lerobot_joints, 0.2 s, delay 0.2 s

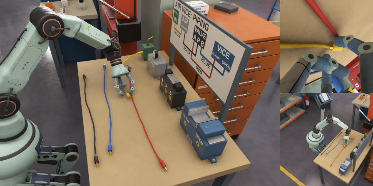R joints -24 27 93 -49 68 128, 506 50 10, 13 -63 -76, 17 -75 64, 36, tips 0 29 102, 22 12 146, -21 13 146. Torso joints 106. Base. Camera 342 -771 711, 22 73 -64, 96 -28 1
{"j1.pos": -23.6, "j2.pos": 26.7, "j3.pos": 93.1, "j4.pos": -48.5, "j5.pos": 68.2, "j6.pos": 127.6, "grip.pos": 26, "thumb_x.pos": 0.0, "thumb_y.pos": 28.7, "thumb_z.pos": 102.1, "index_x.pos": 22.0, "index_y.pos": 12.3, "index_z.pos": 146.1, "middle_x.pos": -21.2, "middle_y.pos": 12.5, "middle_z.pos": 146.4, "t1.pos": 106.5, "forward.pos": 0.0, "left.pos": 0.0, "turn_left.pos": 0.0}

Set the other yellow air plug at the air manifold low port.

{"j1.pos": -22.0, "j2.pos": 26.6, "j3.pos": 93.1, "j4.pos": -48.9, "j5.pos": 67.3, "j6.pos": 126.6, "grip.pos": 25, "thumb_x.pos": 0.0, "thumb_y.pos": 28.6, "thumb_z.pos": 102.1, "index_x.pos": 21.9, "index_y.pos": 12.3, "index_z.pos": 146.1, "middle_x.pos": -21.1, "middle_y.pos": 12.5, "middle_z.pos": 146.7, "t1.pos": 106.5, "forward.pos": -0.1, "left.pos": 0.0, "turn_left.pos": 0.0}
